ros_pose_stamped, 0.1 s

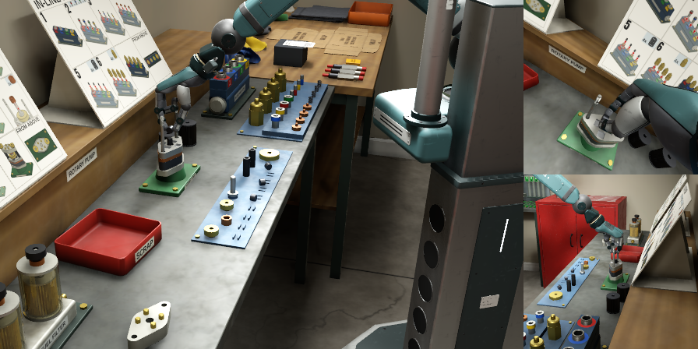R 191 664 943, -20 13 -97, 51 86 1, 4, tips 16 33 124, 16 59 125, 6 45 63. Base. Camera -1185 862 1472, 87 -26 -42, -27 -96 3
pose: {position: {x: 0.1914, y: 0.6639, z: 0.9431}, orientation: {x: -0.264, y: -0.957, z: -0.035, w: 0.115}}
gripper: {position: 0.0038}
thumb: {thumb_x: 0.0155, thumb_y: 0.0331, thumb_z: 0.1241}
index: {index_x: 0.0157, index_y: 0.0590, index_z: 0.1253}
middle: {middle_x: 0.0064, middle_y: 0.0448, middle_z: 0.0628}
base: {forward: 0.0000, left: 0.0000, turn_left: 0.000}

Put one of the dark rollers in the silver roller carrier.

pose: {position: {x: 0.1917, y: 0.6711, z: 0.9225}, orientation: {x: -0.264, y: -0.957, z: -0.039, w: 0.115}}
gripper: {position: 0.0000}
thumb: {thumb_x: 0.0164, thumb_y: 0.0399, thumb_z: 0.1221}
index: {index_x: 0.0166, index_y: 0.0515, index_z: 0.1231}
middle: {middle_x: 0.0064, middle_y: 0.0444, middle_z: 0.0633}
base: {forward: -0.0001, left: 0.0000, turn_left: -0.001}
